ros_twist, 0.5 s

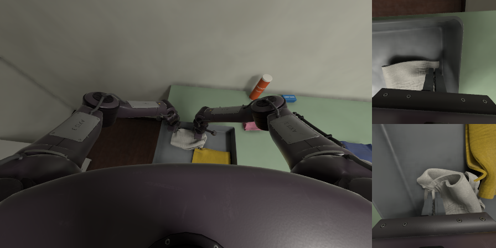R 456 -90 30, 8 -3 -100, -96 28 -9, 3. L 505 71 52, 13 -7 -99, 95 -28 15, 2. Base. Head 0 62. Camera 120 0 843, 47 0 -88, 0 -100 0

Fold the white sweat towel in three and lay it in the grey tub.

right_twist: {linear: {x: 0.007, y: 0.032, z: -0.002}, angular: {x: 0.00, y: 0.00, z: 0.00}}
right_gripper: {position: 0.000}
left_twist: {linear: {x: 0.002, y: 0.001, z: 0.005}, angular: {x: 0.02, y: 0.02, z: 0.00}}
left_gripper: {position: 0.000}
cmd_vel: {linear: {x: 0.000, y: 0.000}, angular: {z: 0.000}}
head: {pan: 0.00, tilt: 0.00}
